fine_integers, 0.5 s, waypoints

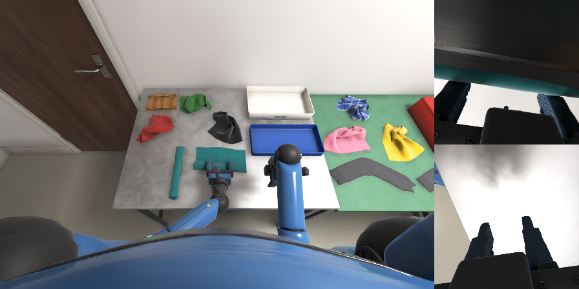R 371 -225 93, 0 0 -100, 100 -2 0, 40. L 478 -14 32, 93 -2 -37, 3 100 1, 88. Base. Head 0 60. Camera 95 0 865, 50 0 -87, 0 -100 0
37086,-22513,9262,22465,21942,-50,3959,47799,-1385,3193,286,19535,-108,8795,0,0,0,-9,10503

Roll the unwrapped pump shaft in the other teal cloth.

37145,-22510,9232,22469,21947,-60,3927,50125,-1338,2370,234,19591,-193,8794,3,1,3,-13,10502
